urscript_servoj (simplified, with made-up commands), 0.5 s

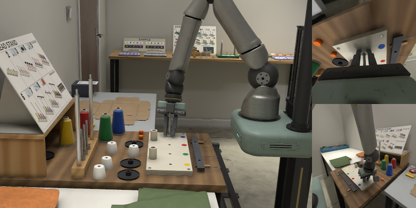R joints 15 29 6 137 56 22 39, 394 23 834, 8 35 -93, -97 23 0, 21. Torso joints 518. Camera 442 1478 1353, 1 -96 -27, -100 -1 2
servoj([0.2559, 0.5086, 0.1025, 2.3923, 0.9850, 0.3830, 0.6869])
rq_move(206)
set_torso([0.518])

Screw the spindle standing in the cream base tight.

servoj([0.3279, 0.4940, 0.1891, 2.4484, 1.2214, 0.2784, 0.6656])
rq_move(225)
